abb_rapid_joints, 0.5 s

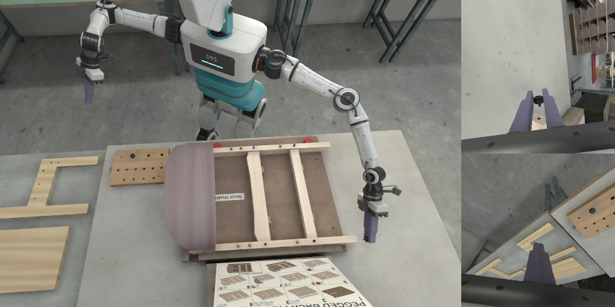R joints 121 77 -102 114 -102 87 -124, 493 -419 1055, 47 -17 -87, 34 94 0, 0. L joints 78 85 -112 47 -37 20 53, 443 852 857, 64 38 -66, 57 33 75, 20. Torso joints 339. Base. Camera 863 451 1911, -42 -22 -88, -45 89 0
T_ROB_R: MoveAbsJ [120.7,76.5,-102.3,113.6,-101.5,86.6,-124.1], vmax, fine, tool0;
T_ROB_R: g_MoveTo 0.0;
T_ROB_L: MoveAbsJ [77.6,85.5,-111.6,47.0,-37.0,19.8,53.3], vmax, fine, tool0;
T_ROB_L: g_MoveTo 20.2;
Set_torso [338.8];
Set_base [0.0,0.0,0.0];

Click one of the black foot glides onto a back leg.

T_ROB_R: g_MoveTo 0.4;
T_ROB_L: MoveAbsJ [76.9,85.5,-111.5,47.4,-36.5,19.3,53.3], vmax, fine, tool0;
T_ROB_L: g_MoveTo 0.0;
